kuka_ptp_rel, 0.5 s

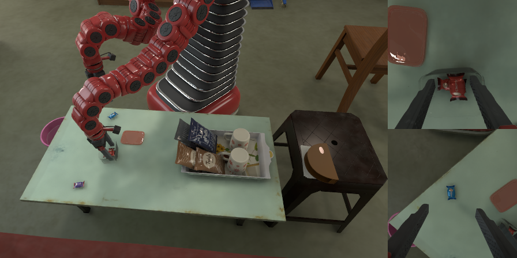R joints 0 9 -36 25 -75 -39 -9, 509 -7 150, 2 1 -100, 0 100 1, 80. L joints 5 17 -2 11 -3 -34 -34, 623 190 33, -11 0 -99, 53 85 -6, 59. Torso joints 336. Camera 699 818 870, -40 -46 -79, -76 65 0

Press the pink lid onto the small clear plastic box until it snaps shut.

R: PTP_REL {A1 0.10, A2 0.03, A3 0.02, A4 -0.01, A5 0.06, A6 -0.03, A7 0.06}
L: PTP_REL {A1 -7.21, A2 -0.42, A3 5.50, A4 0.74, A5 7.62, A6 -0.37, A7 0.74}
L: GRIP(80.0)
